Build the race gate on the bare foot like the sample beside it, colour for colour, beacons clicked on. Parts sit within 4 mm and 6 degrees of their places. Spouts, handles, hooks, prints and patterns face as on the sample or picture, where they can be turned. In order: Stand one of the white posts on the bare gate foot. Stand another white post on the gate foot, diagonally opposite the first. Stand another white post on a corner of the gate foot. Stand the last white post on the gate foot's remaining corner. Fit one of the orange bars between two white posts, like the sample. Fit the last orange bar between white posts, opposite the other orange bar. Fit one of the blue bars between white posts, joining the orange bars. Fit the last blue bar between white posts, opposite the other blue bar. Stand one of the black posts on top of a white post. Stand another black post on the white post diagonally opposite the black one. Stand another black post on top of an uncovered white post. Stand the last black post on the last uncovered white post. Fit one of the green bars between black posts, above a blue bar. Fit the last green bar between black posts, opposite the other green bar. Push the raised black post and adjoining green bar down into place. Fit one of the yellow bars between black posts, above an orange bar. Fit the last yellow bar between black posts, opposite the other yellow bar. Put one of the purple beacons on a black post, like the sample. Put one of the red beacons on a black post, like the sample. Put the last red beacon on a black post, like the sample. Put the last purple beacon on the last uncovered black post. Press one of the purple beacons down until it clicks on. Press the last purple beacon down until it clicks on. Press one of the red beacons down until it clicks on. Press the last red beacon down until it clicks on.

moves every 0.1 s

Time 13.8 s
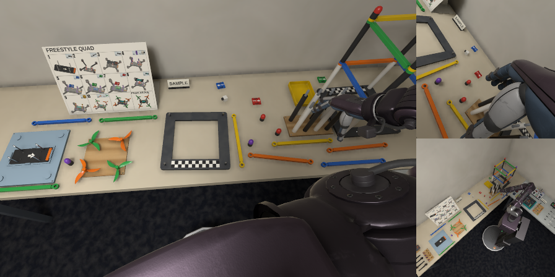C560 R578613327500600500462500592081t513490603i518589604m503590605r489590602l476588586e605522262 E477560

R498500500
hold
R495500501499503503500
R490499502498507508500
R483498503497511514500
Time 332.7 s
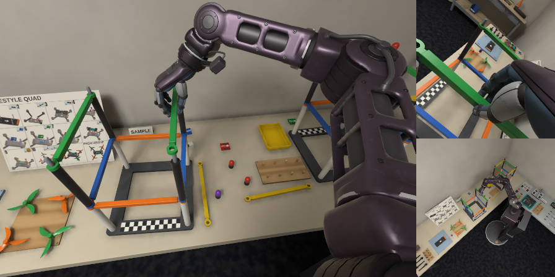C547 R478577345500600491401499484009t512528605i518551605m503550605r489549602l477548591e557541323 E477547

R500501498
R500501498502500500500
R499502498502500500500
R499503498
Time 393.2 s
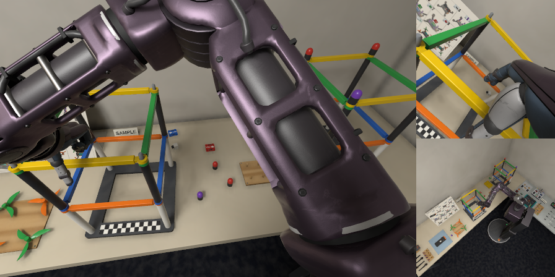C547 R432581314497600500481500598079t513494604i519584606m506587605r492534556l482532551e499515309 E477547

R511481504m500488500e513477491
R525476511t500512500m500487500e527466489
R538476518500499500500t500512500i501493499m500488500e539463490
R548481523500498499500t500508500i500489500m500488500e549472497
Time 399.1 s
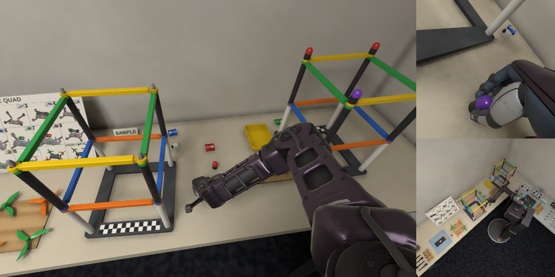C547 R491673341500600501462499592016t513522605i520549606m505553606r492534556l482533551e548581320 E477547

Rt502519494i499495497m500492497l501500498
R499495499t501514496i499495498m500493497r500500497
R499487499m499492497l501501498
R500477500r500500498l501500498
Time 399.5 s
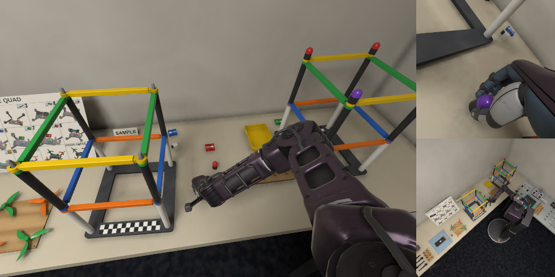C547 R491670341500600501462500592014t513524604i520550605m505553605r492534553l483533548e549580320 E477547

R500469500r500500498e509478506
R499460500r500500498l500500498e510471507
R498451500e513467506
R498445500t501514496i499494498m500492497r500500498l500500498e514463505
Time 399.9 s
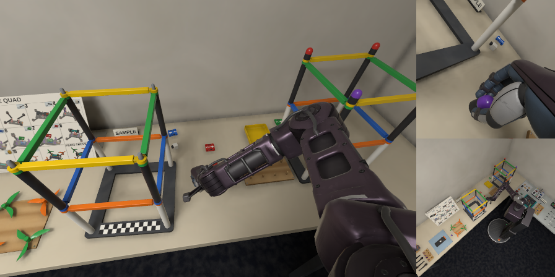C547 R490656341500600501462499592014t513524604i520550605m505553605r492534551l482533546e553570323 E477547

R498440501t501516495i498493498m500491496r500500498l500500498e513459504
R497440501t501518494i498492497m500490496r500500498e513459502
R496438503r500501498e510460500
R494439504l500501499
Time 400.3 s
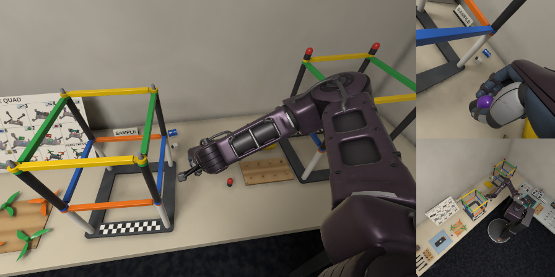C547 R490633342500600501462499592013t513525604i519549605m505553605r492534549l482533544e557555323 E477547

R493439506
R491440509e503463496
R487442513t501515495i499494498m500491496r499501499l500501499e496464497
R482445518t500513496i500495498m500493497e490467498
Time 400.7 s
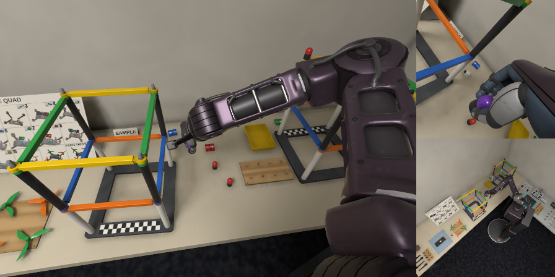C547 R485607347500600501462499592014t513524604i519549605m506553605r492535548l482535543e559540322 E477547

R478449524e484472499
R475451527r500501499e481474499
R474451528m499492497e477476499
R473452529e474480500
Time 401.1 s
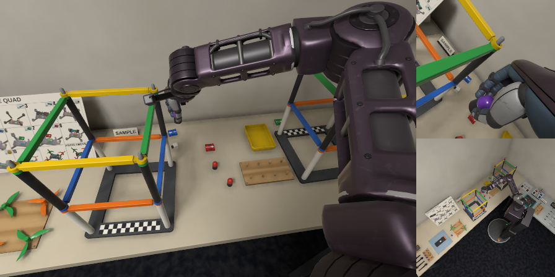C547 R476587358500600500462500592014t513525604i521549605m505553606r492536547l482535543e552529322 E477547

R473454529500501500500e472483500
R471458531e467487501
R468465534e461492501
R470475532
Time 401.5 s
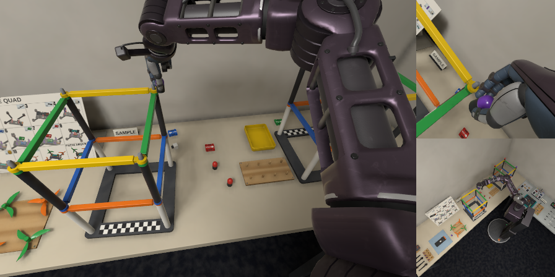C547 R465572371500600499462501593014t513525604i521549605m505553606r492536547l482535543e538524322 E477547

R476483526t501515495i498494498m500491496
R485490516t502517495i498493498m500490496
R494495507
Rt502518494
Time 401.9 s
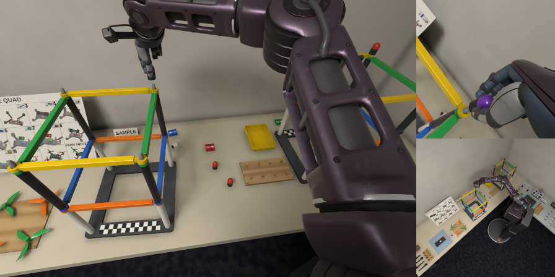C547 R460568377500600500462501593013t513525604i520549605m505553606r492536547l482535543e529525322 E477547

R500499499m499489495
hold
R499501499
R498505499502500499500
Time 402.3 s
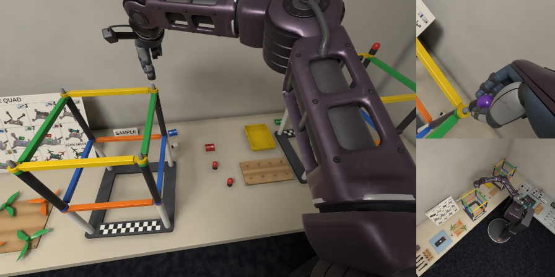C547 R460568377500600500462500593013t514525604i520549605m504553605r492536547l482535543e528525323 E477547

R498509499504500498500
R498510498505500498500
R498509499505500498500t500517495
R498505499
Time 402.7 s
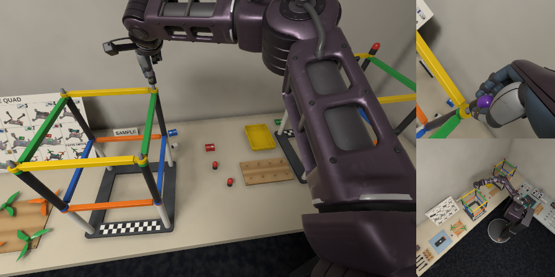C547 R459572378503600506462495592013t514525604i520549605m504553605r492536547l482535543e528526323 E477547

R499502499501500499500
hold
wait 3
R500499497
hold
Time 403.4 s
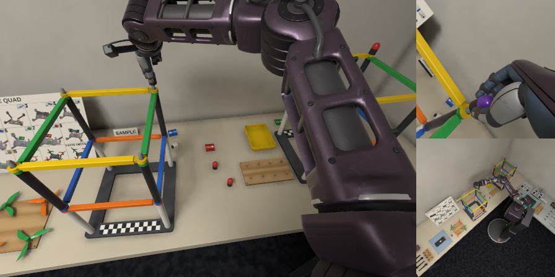C547 R459573378503600506462495592013t513525605i520549605m504553605r492536547l482535543e528526323 E477547

R500500497
R499501498
Rt499517494m501490496
R499501499
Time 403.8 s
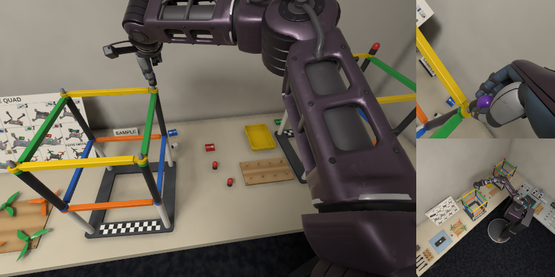C547 R459573377503600506462495592013t513525605i520549605m504553605r492536547l482535543e528526323 E477547

R499501498
R500501498
R500502498
hold
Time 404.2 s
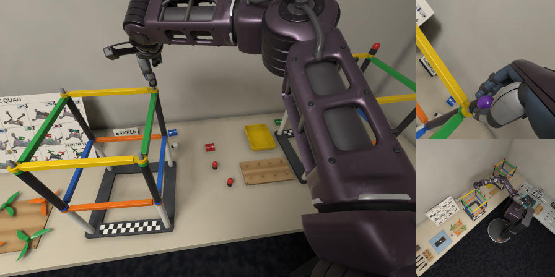C547 R459574377503600506462495592013t511525604i520549605m506553606r492536547l482535543e528526323 E477547

Rt502518494
hold
hold
R499500499
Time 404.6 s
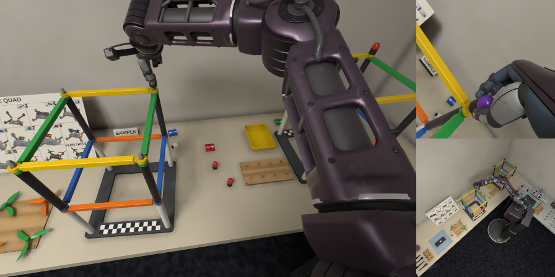C547 R459574377503600506462495592013t512525604i520549605m506553606r492536547l482535543e528526323 E477547

R499503499
R499505498
R500505498t503518494
R500505498
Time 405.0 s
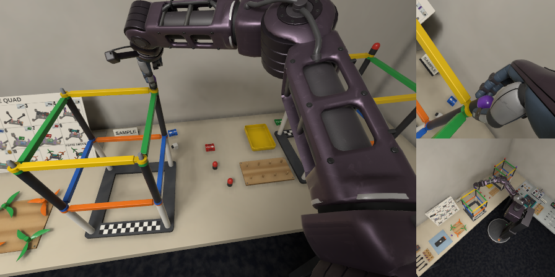C547 R459576377504600506462495592013t512525604i520549605m506553606r492536547l482535543e528527323 E477547

R499505499
R499505499
R499505499
R499507499
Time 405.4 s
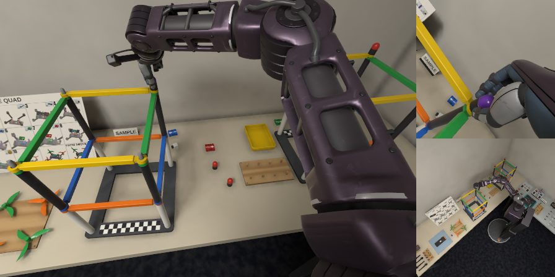C547 R459577378503600507462495592013t512525604i520549605m506553606r492536547l482535543e528528324 E477547

R499509499
R499510499
R500512499
R499512500e499501500
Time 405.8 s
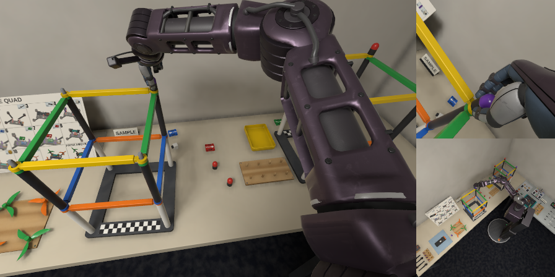C547 R459578378503600507462494592012t512526604i520548605m506553605r492536547l482535543e528529325 E477547

hold
R499508500
hold
Rt504517495m499489496
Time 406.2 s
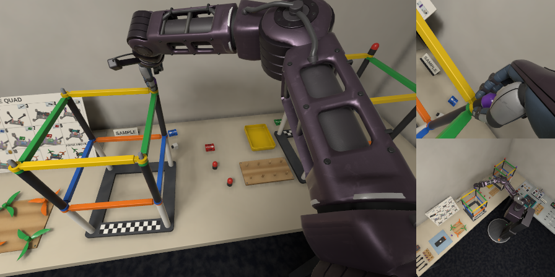C547 R459579378503600507462495592012t512526604i520548605m506553605r492536547l482535543e528528325 E477547

Rt503513496i499496498m499491497
R500505500t501504499i500498499m500497499
R499502500t499499500i500501500m500501500
R499501500t499497500i500503500m500503500
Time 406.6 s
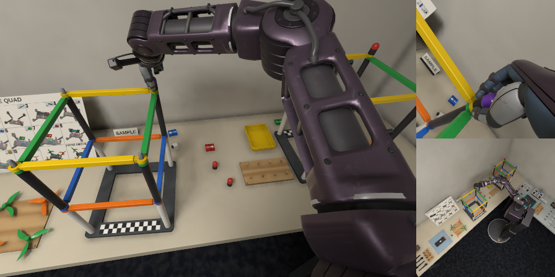C547 R459579378503600507462495592013t513525604i520548605m506553605r492536547l482535543e528528324 E477547

Rt499495500i500505500m500505500
R500499499t500489500i501516500m500511500r500499503l500499503
R500497498t500491500i500518500m500508500
R499490498t500495500i500514500m499505500r500498506l501498505
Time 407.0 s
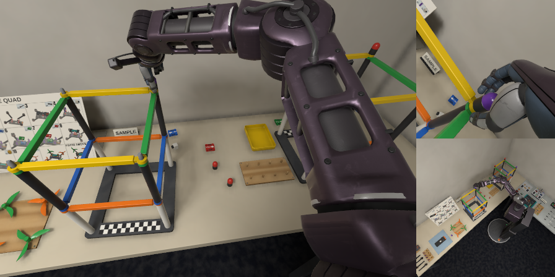C547 R460579377504600506462495592034t512516604i521561605m506563605r492535549l482534545e528528324 E477547

R499482498i499503500r500499503l500500503
R502475499i500498501l500500503
R507472499500501500500i500497501r500500502l500500501
R518476501500503500500r500499502l500500501
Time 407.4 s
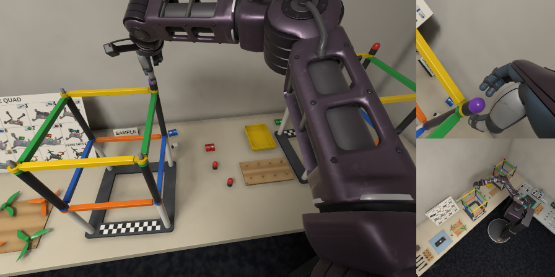C547 R460572377503600506462495592037t512515604i520565605m505564605r492534552l482534548e529525323 E477547

R530484503499504501500i500499500r500500502l500500501
R541501505499506501500r500500502e533498499
R545516506499506501500e536504499
R544531505498506501500l501499501
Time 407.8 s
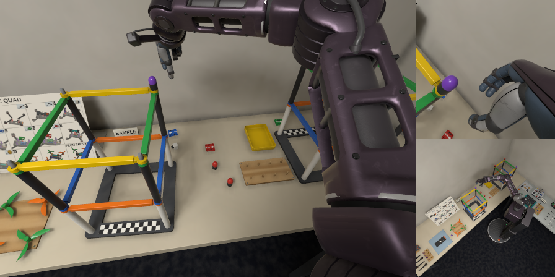C547 R475570380503600505469496595036t512515604i520564605m505564605r492534555l482534549e541524322 E477547

R539539504498506501500
R534545503499505500500
R531549501499505500500
R529551497499505500500e522521500
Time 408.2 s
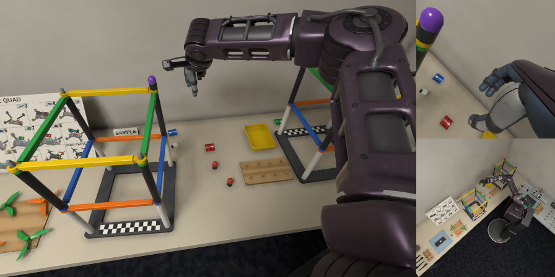C547 R489587381502600503476498597036t512515604i520563605m505564605r492534555l482533550e552532322 E477547

R527551493499505501500e518520500
R524551491499505501500
R522552490499505501500
R519554490499504500500
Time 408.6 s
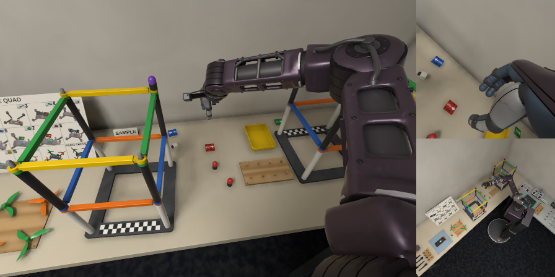C547 R498605379501600501482499598036t512515604i520563605m505564605r492534555l482533550e558541322 E477547

R514556491499503500500
R510557493e498529503
R508557495500502500500
R506557496
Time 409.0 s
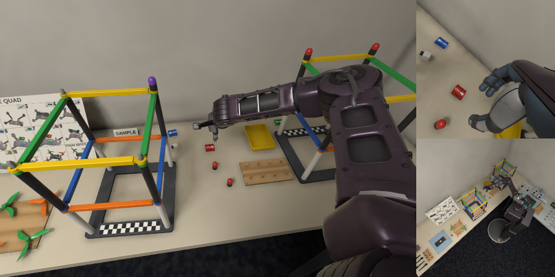C547 R504631376501600500486500599036t512515604i520563605m505564605r492534555l482533550e559553323 E477547

R504557496500501501500e488534502
R503556497e486534501
R501552498e485533499
R500542498
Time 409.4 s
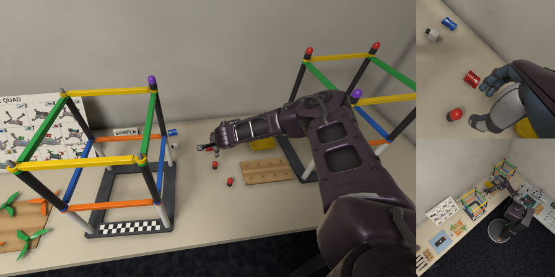C547 R506652375500600500487500599036t512515604i520563605m505564605r492534555l482533550e553565323 E477547

R500530499
R500515499
hold
hold
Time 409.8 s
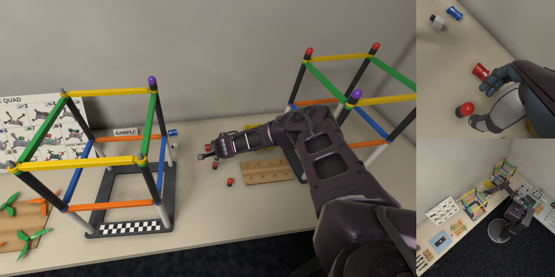C547 R506661375500600500487500599036t512515604i520563605m505564605r492534555l482533550e551572323 E477547

hold
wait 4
R499505500
R499511500
R499517500
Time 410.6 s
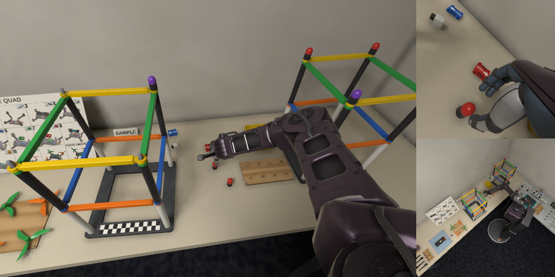C547 R506663375500600500487500599036t512515604i520563605m505564605r492534555l482533550e550573322 E477547

R500518499
R500518499
R500515499
R500514499
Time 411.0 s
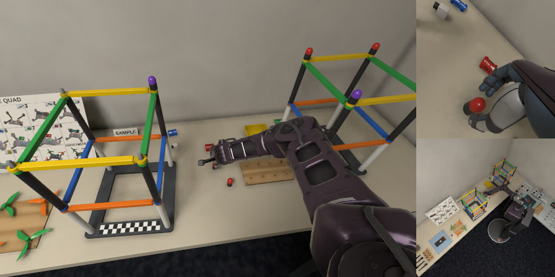C547 R506670375500600500487500599036t512515604i520563605m505564605r492534555l482533550e547579321 E477547

R499511499
hold
R500502499
hold
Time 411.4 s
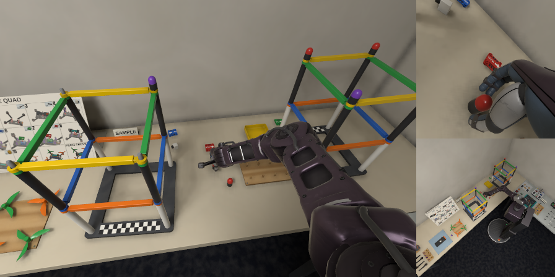C547 R506673375500600500487500599036t512515604i520563605m505564605r492534555l482533550e545581320 E477547

hold
hold
Rt500505500i500495500m500495500
R499499498
Ri500495500m500495500
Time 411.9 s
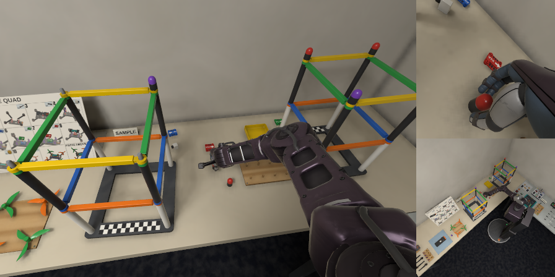C547 R506673375500600500487500599028t512519604i520559605m505560605r492534555l482533550e545581320 E477547

Rt500504500i500495500m500495500
Rt500503500i500495500m500495500
Rt500504500i500495500m500495500
Rt500504500i500495500m500495500
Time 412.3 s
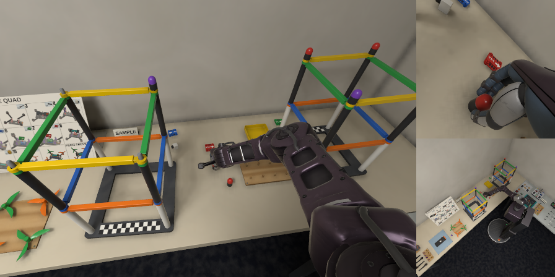C547 R506673375500600500487500599019t512522604i520554605m505554605r492534555l482533550e545581320 E477547

Rt500504500i500495500m500495500
Rt500499500i500494500m500499500
Rt500503499i500498499m500498499
Rt501511497i499496498m500495497r500500499l500500499
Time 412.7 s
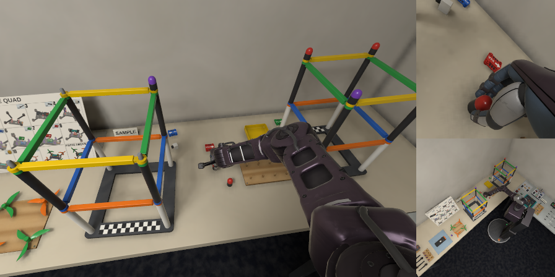C547 R506673375500600500487500599017t512521605i520551606m505552605r492534555l482533550e545581320 E477547

Rt502519494i498495497m500492496r500500497l500500498
R499495499t502514496i499495498m500494497e499495503
R499487499l501500498
R499477499i499494498r500500498l501500498
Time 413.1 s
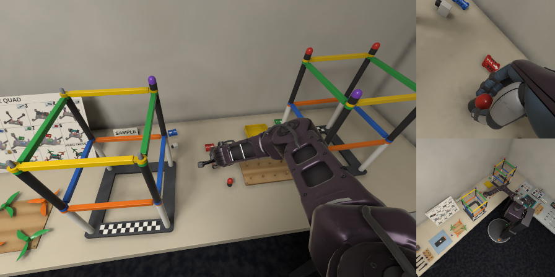C547 R506670375500600500487500599015t513524604i520551605m505552605r492533552l483533548e546579321 E477547

R500469498r500500498
R499460497
R497451496t501513497r500500498l500500498e518466505
R495445492t501515496i499493498m499493498r500500498e518461504
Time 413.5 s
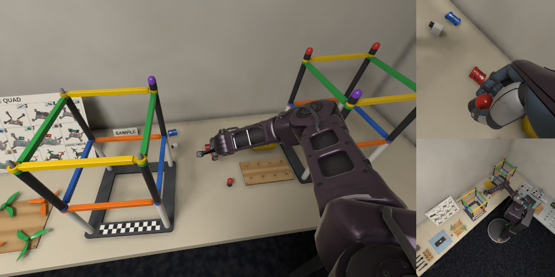C547 R505656374500600500487500599015t513524604i520551605m505552605r492533551l483533546e552569323 E477547

R492443489t501516495i499492497m499492497r500500498l500500498e516462502
R489442484t501517495r500501498l500501498e514465500
R486443479500499499500i498491497m500491496e511468499
R482447474500498499500
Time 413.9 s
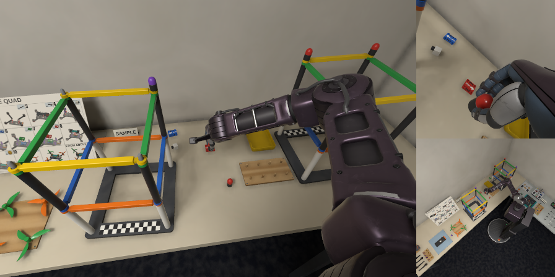C547 R501632368500600501487499599014t513524604i520551605m505552605r492534548l482534543e558555323 E477547

R479452469500498500500r499501499l500501499
R476454466499497500500e501475499
R476455464499495500500e497474499
R475454464500493500500e495473499
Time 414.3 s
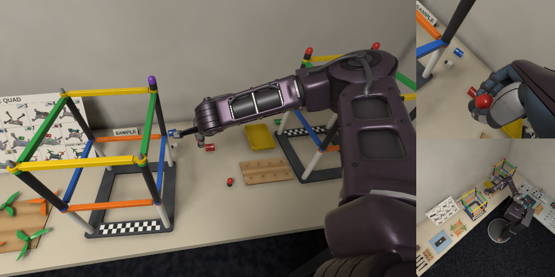C547 R492613355500600501481499598014t513524604i520551605m505552605r491535547l482535543e559544323 E477547

R476454465500491500500e495473498
R477452467499489500500r500501499
R478451468499487499500
R478451468500485499500
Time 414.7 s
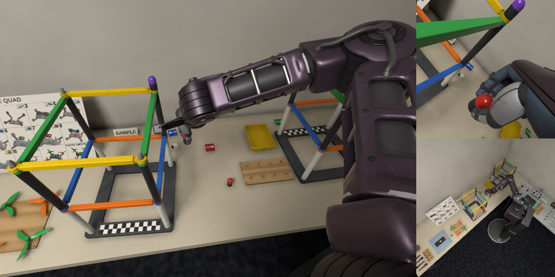C547 R483594343500600500467500594014t513524604i520551605m505552605r491536547l482535543e557534321 E477547

R478452467500485500500
R477453466499485500500e492468492
R475456464499486500500e485459488
R473462461500487500500e480461488
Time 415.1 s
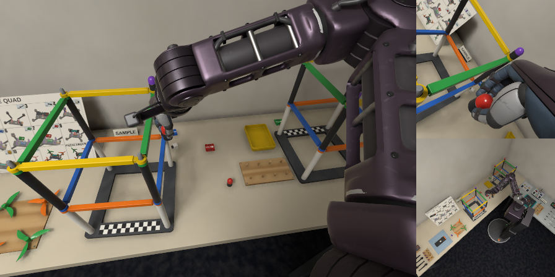C547 R474577330500600500449500586014t513524604i520551605m505552605r491536547l482535543e553521318 E477547

R471470458500490500500e476470491
R473477461500492500500e475479494
R479485470499495500500e479485495
R486491481499497500500
